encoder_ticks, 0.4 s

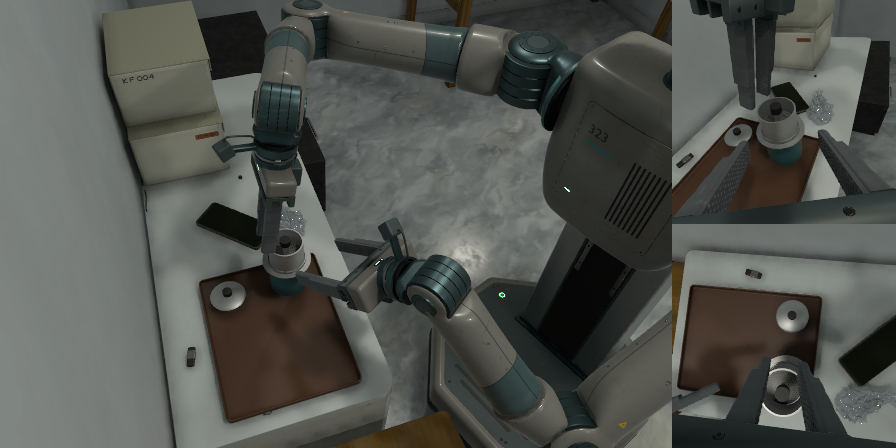R joints 86 61 -76 116 -96 91 74, 583 -343 156, 22 4 -97, -34 -93 -12, 35. L joints 42 -3 -45 110 -132 78 -7, 526 -248 143, 17 -83 -53, -98 -19 0, 88. Torso joints 551. Camera 862 230 913, -40 -52 -75, -80 60 1
3024,2747,1188,3363,953,3084,2888,35,2526,2017,1535,3303,550,2941,1972,88,551

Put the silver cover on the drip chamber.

2974,2809,1177,3386,875,2907,2673,35,2527,2017,1535,3302,553,2942,1972,88,551
